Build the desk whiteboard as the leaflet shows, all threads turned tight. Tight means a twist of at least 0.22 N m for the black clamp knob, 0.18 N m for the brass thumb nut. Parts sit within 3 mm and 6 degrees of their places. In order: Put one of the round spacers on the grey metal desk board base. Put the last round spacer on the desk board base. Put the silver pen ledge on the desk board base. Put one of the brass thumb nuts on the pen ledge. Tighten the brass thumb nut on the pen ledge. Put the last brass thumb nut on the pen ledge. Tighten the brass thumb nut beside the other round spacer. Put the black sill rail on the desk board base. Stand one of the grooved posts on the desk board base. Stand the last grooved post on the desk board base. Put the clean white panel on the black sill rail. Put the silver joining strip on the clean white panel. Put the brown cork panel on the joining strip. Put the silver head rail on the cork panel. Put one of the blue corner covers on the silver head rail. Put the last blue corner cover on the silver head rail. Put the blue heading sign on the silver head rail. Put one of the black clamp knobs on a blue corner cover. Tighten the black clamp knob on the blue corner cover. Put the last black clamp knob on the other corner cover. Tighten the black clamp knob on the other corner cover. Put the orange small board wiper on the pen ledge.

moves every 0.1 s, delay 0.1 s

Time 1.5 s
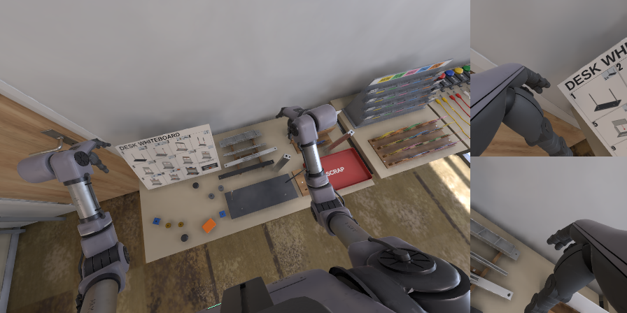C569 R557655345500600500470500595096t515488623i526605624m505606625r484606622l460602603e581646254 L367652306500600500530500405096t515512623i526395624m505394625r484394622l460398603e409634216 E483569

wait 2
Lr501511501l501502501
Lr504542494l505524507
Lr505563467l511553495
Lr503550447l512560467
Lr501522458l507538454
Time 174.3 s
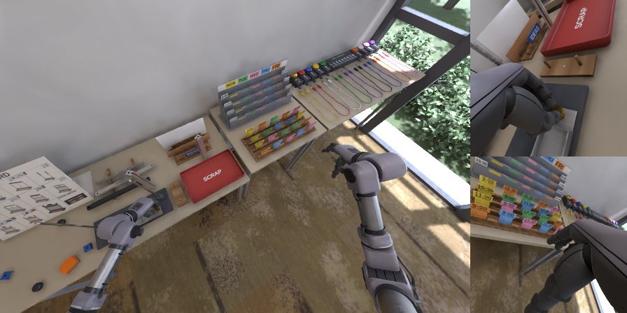C563 R600651318500600500500500600096t515488623i526605624m505606625r484606622l460602603e606638220 L398710279500600501468501405007t521463623i522440624m505442624r488459557l473461552e396636179 E500563

Lt497482492r500498499l500499499
hold
hold
L504504498499499500500t497483494i499507498m500505497r500500501l500500501
L504505498499497500500t495495498i500500499m500499499r500502504l500501504
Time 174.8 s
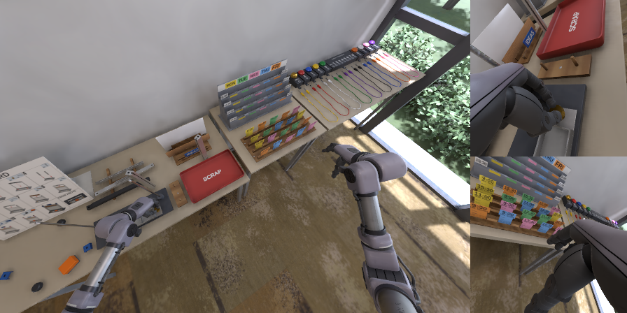C563 R600651318500600500500500600096t515488623i526605624m505606625r484606622l460602603e606638220 L398710279500600501465501406007t521463623i522440624m505442624r488457556l472460551e395635180 E500563

L504505498500497500500t494508501i501493501m500491501r501504507l501502507
L504505498500497500500t494513501i501490501m500489501r500502506l500500506
Lt494516502i501489502m500489502r500501506l500501505
Lt496516502m500495500r500500504
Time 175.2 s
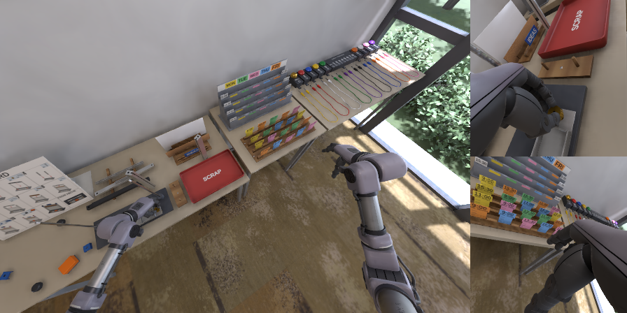C563 R601651318500600500500500600096t515488623i526605624m505606625r484606622l460602603e606638220 L399710279500600501470501405015t517465622i522435624m505434625r489460562l473462557e396636179 E500563

Lt497516502i500499500m500499500
Lt497517502i500501500
L498504496499496500500t498511503i500502500m500501500
L500502499500478500500t501497500i500501500
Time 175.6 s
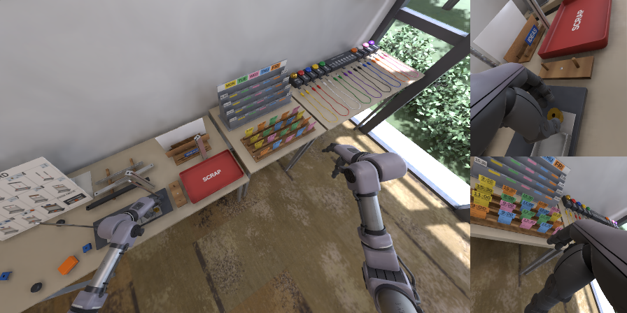C563 R601651318500600500500500600096t515488623i526605624m505606625r484606622l460602603e606638220 L399711278500600500471500404036t514481624i523430625m505430625r489460566l473462559e397637179 E500563

L501500500500460500500t501497500
L503500499500451500500t501495500i500501500m500501500
L501500500501449501500t501490498i500504499m500504499r500500499l500500499
L500499502501466501500t500499500i500501500m500501500r500500501l500501500
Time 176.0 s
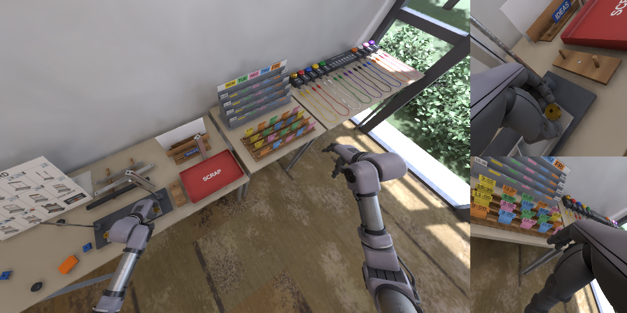C563 R601651318500600500500500600096t515488623i526605624m505606625r484606622l460602603e606638221 L399711278501600499520499402032t515477624i522431625m505431625r489460566l473462559e410644176 E500563

L500499502501487501500t500498500i500501500m500501500r500499500l500501500
Lt500503501i500499501m500499501r500500501l500500501
L500500499t500500501i500501500m500500501
Lt500497500i500504500m500504500
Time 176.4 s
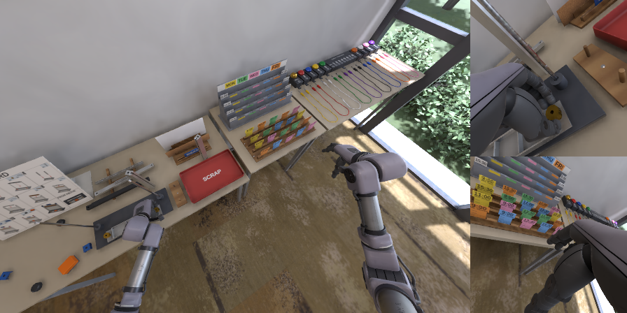C563 R601651318500600500500500600096t515488623i526605624m505606625r484606622l460602603e606638220 L399711278500600500548500412027t515474624i522432625m505432625r489460566l473463559e420648177 E500563

Lt500494500i499506500m500505500
Lt500494500m500506500
Lt500495500i500499500m500500499
Lt501485495i499508497m500507497r500500498l500500499
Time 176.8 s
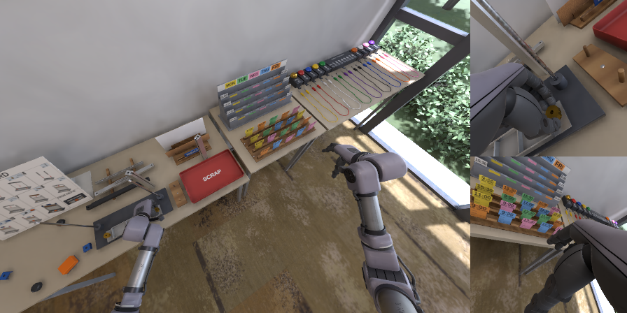C563 R601651318500600500500500600096t515488623i526605624m505606625r484606622l460602603e606638220 L399711278500600501548500412020t515471625i522435626m505436626r489460567l473463560e420648177 E500563

Lt503470487i499517494m500515493r500500497l500500497
Lt506459477i498525490m500522489r500500497
L499500500500501500500r500500497l500500497
L499500500500511500500t505460478i498525490m500522489r500500497l500500498
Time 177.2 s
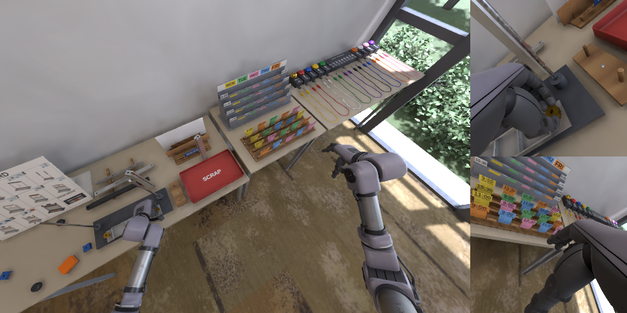C563 R601651318500600500500500600096t515488623i526605624m505606625r484606622l460602603e606638220 L399711278500600500548500412016t515467624i522436625m505437625r489460564l473462557e420648177 E500563

L500503500499522500500t505465480i498520492r500500497l500500498
L501503499499529500500t504465481i499518493m500519490r500500497l500500498
L501503499500532500500t502468483i499517494m500516491r500499497l500500498
L502504499500533500500t500471485i499515494m500514492r500499497l500499498
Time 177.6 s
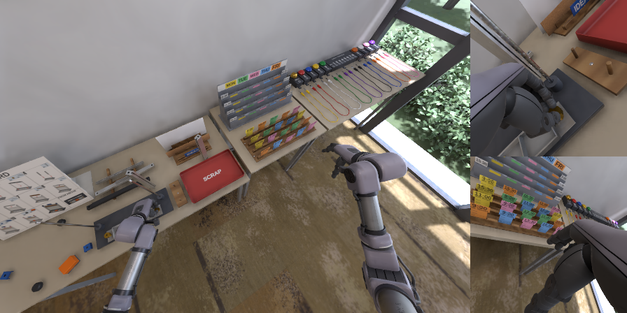C563 R600652318500600500500500600096t515488623i526605624m505606625r484606622l460602603e606638220 L399710279500600500523500403008t520463623i522441624m505440625r489460560l473462555e412644176 E500563

L502504499500533500500t499475488i499513495m500512493l500499498
L503504498500529500500t497478490i499511496m500509494r500499498l500499498
L503504498500525500500t495480491i499510496m500507495
L504504498499516500500t494481493i499509497m500506497r500499499l500499499
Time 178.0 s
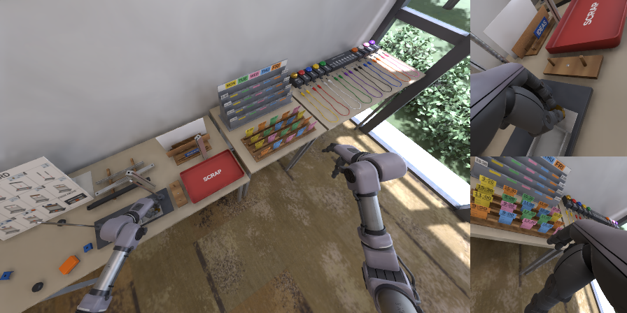C563 R600652318500600500500500600096t515488623i526605624m505606625r484606622l460602603e606638220 L399710279500600501474501404007t525463623i522440624m505443624r488459557l473461552e396636179 E500563

L504504498499507500500m500505497r500499499
Lt493479491i499511496m500506496l500499499
Lt493480491
Lt493481492i499511497
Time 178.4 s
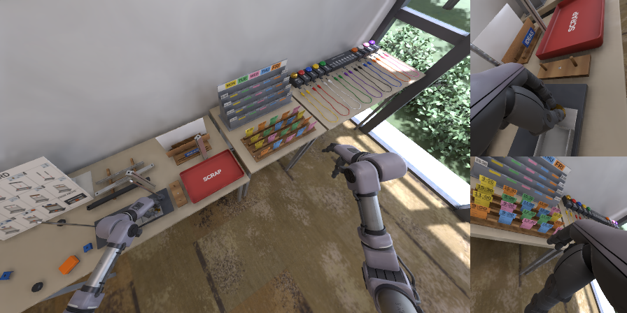C563 R600651318500600500500500600096t515488623i526605624m505606625r484606622l460602603e606638220 L399710279500600500465500406007t526463623i522440624m505444624r488457556l472460551e395635180 E500563

L504504499500500500500t492487495i499507498m500502498r500500502l500500502
L505505499500498500500t490500499i500498500m500494500r500502506l500501504
L505505499499496500500t489511501i501491501m500488502r500503507l501503506
L503505499499496500500t493513501i501489501m500487502r500502508l501502506
L500504499500498500500t492514502i501487502l500501505
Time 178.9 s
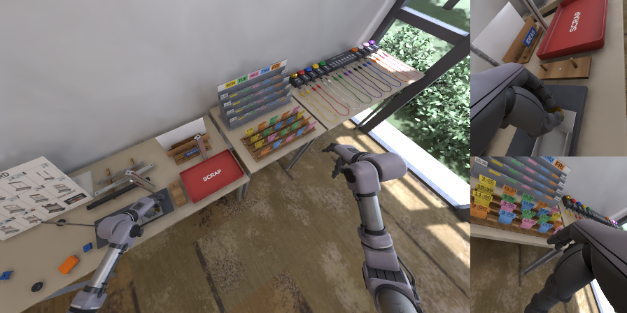C563 R601651318500600500500500600096t515488623i526605624m505606625r484606622l460602603e606638220 L400710279500600500468500405012t521466623i522440623m505438624r489460561l473462555e396636179 E500563

Lt493514502i500496500m500497500
Lt493513502
Lt499502500i500501500
Lt502497500
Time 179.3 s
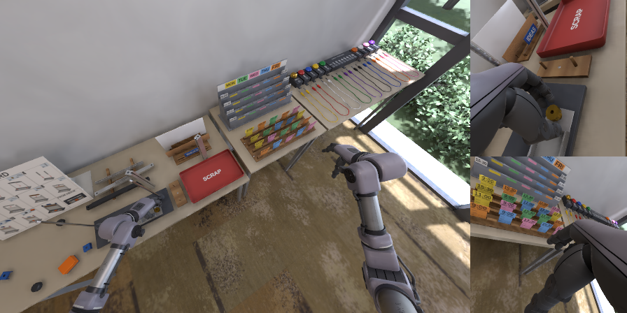C563 R601651318500600500500500600096t515488623i526605624m505606625r484606622l460602603e606638221 L400711278500600500470500405036t512480625i523429625m505430625r489460566l473463560e397637179 E500563

Lt503495499
L500500500500490500500t502495500i500502500m500502500
L501500500500470500500t501494499
L502500499500455500500t500499500
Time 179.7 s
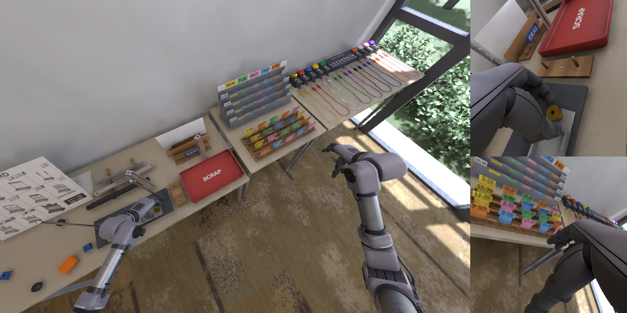C563 R601651318500600500500500600096t515488623i526605624m505606625r484606622l460602603e606638220 L400711279500600500476500403032t515477624i523430625m505430625r489460566l473463560e399638178 E500563

L502500499500448500500t501495499i500503499m500502499
L501500501500456501500t500502500i500500501m500500501
L500500502500476501500t500497500i500501500m500501500
L499500501500493501500t500502501i500499501m500499501
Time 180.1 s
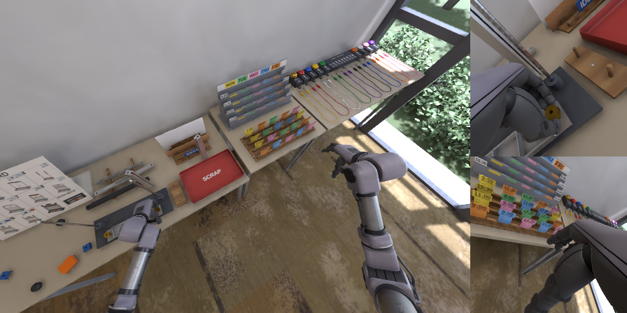C563 R601651318500600500500500600096t515488623i526605624m505606625r484606622l460602603e606638220 L400711278501600500543500410025t515473624i522433625m505432625r489460566l473463560e418647176 E500563

hold
Lt500500501i500503500m500503500
Lt500495500i499507500m500505500
Lt500494500m500505500
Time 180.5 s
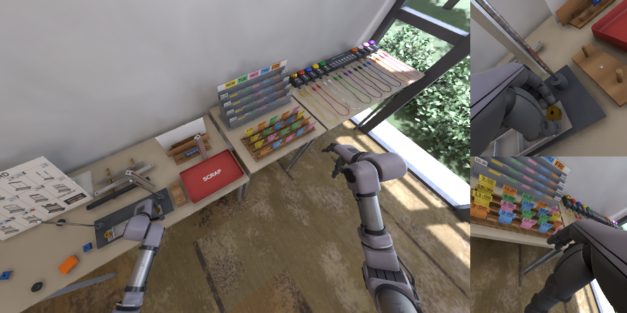C563 R601651318500600500500500600096t515488623i526605624m505606625r484606622l460602603e606638220 L400711278500600500548500412027t515474625i522432626m505432626r489460566l473463560e421648177 E500563

Lt500494500i499506500m500505500
Lt500500499i500501499m500506500
Lt500493498i500506498m500503499
Lt502476492i499514495m500509495r500500498l500500498
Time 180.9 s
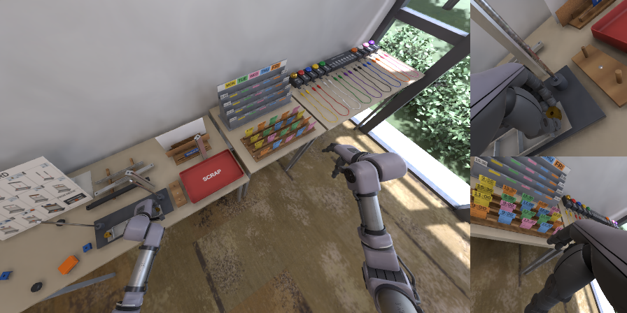C563 R601651318500600500500500600096t515488623i526605624m505606625r484606622l460602603e606638220 L400711279500600500548500412020t515472625i522437626m505438626r489460566l473463560e421648177 E500563

Lt504468487i499517494m500513493r500500497
L500500499500504500500t504468487i499517494l500500497
L500500499500515500500t504468486i499518493m500514493r500500497
L500501500500525500500t504469487i498519493m500515493r500500497l500500498
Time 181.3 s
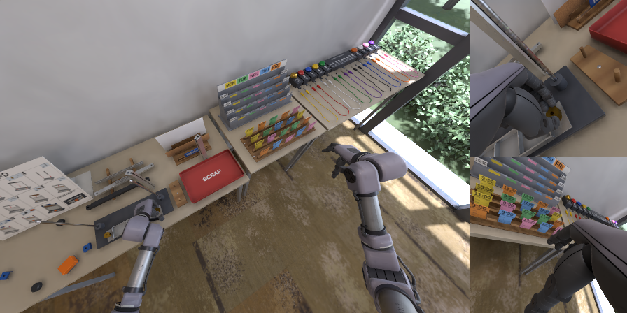C563 R601651318500600500500500600096t515488623i526605624m505606625r484606622l460602603e606638220 L400710279500600500543500410010t515464623i522441625m505439625r489460563l473463557e420648177 E500563

L500503499500530500500i499515494m500514493l500500498
L501504499500532500500t501471487r500500497l500500498
L502504499500533500500t500471486i499515494l500500498
L503504499500531500500t499474488i499514495m500511494r500499497l500499498
